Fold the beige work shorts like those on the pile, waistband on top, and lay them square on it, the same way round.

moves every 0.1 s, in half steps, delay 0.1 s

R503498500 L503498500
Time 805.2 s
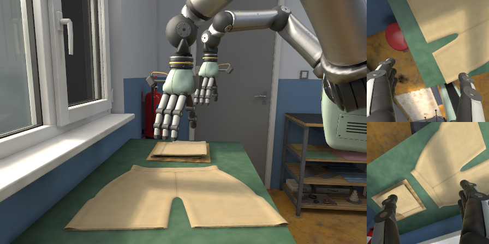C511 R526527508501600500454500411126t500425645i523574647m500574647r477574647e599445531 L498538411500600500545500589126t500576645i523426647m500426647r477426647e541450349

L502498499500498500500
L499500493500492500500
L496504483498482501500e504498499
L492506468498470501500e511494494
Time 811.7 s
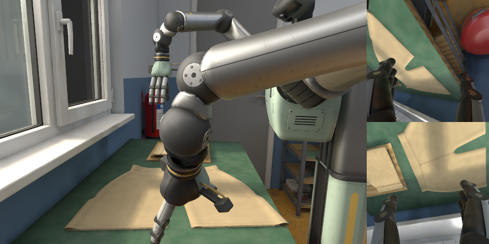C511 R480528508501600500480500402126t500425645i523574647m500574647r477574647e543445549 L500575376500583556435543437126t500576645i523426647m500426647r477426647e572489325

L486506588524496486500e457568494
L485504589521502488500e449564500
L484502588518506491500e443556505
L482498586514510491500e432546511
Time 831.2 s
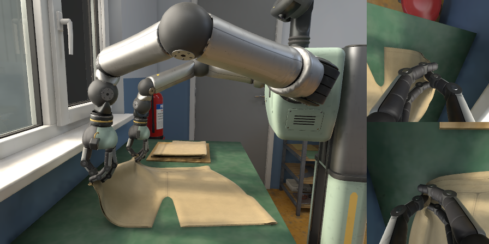C511 R451593522489599499599511506002t500493645i523490640m500512647r477500645e520492555 L443573419488599499401488493000t500502644i523509639m500485647r477503643e504482371

R513480503500500503500 L545464505500500503500e520466486
R511482504499500506500 L544468503498498504500e519474485
R511486501 L541472503500498503500
R511486501500500503500 L539474504500500503500
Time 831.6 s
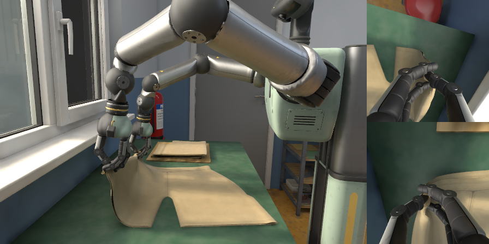C511 R453589522486599499599514506002t500493645i523490640m500512647r477500645e522490559 L452566420486599498401486493000t500502644i523509639m500485647r477503643e509476367

R511486501500500503500 L538478503500500503500e514482491
R510486502500500503500 L534482504500500503500e516474495
R510490502500502503500 L528486503500500503500e512482496
R510492502500502503500 L525490503e508492494
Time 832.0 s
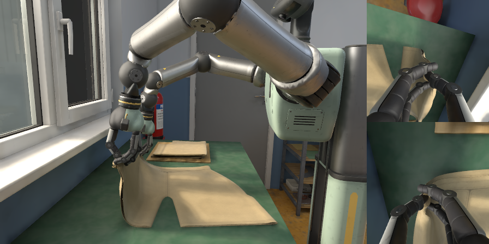C511 R454586522484599499598516506002t500493645i523490640m500512647r477500645e524488562 L459562421483599498402483493000t500502644i523509639m500485647r477503643e513472364

L514492501
L506496501500500500500
hold
hold
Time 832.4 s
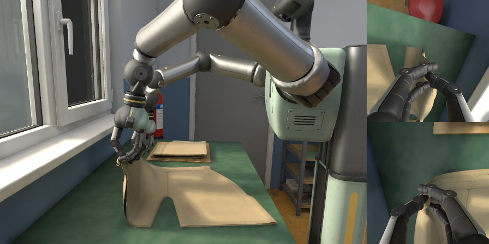C511 R455586522483599499598517506002t500493645i523490640m500512647r477501645e524488563 L460562421483599498402483493000t500502644i523509639m500485647r477503643e513472363

hold
hold
B496499500
B487497500
B474493500
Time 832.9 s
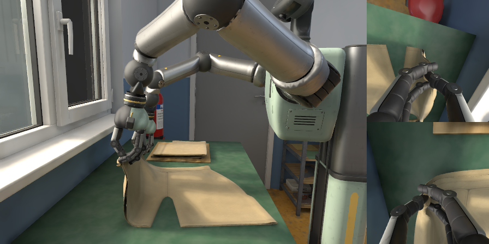C511 R456587522484599499598516506002t500493645i523490640m500512647r477500645e527488563 L462562421484599498402484493000t500502644i523509639m500485647r477503643e516472363

B463490500
B452487500
B445485500
Ri500499499 B441484500
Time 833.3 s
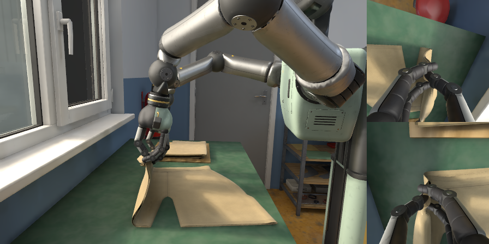C511 R478586523483599499598517506002t500493645i523490640m500512648r477500645e548487564 L484561422483599498402483493000t500502644i523509639m500485647r477503643e536472364

B441484500
B443485500
B448486500
B455488500
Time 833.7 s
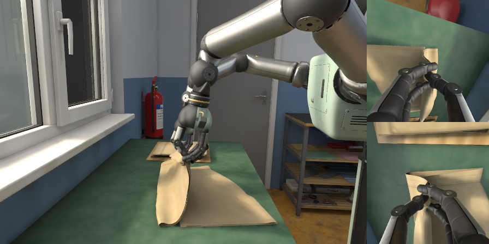C511 R504586525483599499598517506002t500493645i523489639m500512648r477500645e573488565 L509562424483599498402483493000t500502644i523509639m500485647r477503643e562472366

B466491500
B478494500
B490497500
hold
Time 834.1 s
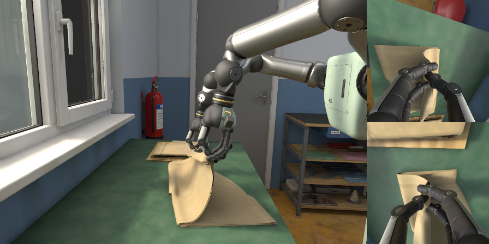C511 R515586526483599499598517506002t500493645i523489639m500512648r477500645e584488566 L520561425483599498402483493000t500502644i523509639m500485647r477503643e572472367

hold
hold
hold
hold
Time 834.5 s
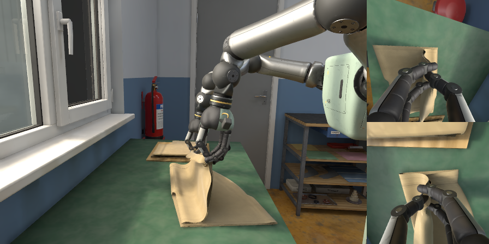C511 R514586526483599499598517506002t500493645i523489639m500512648r477500645e584488566 L519562425483599498402483493000t500502644i523509639m500485647r477503643e572472367

hold
hold
hold
hold
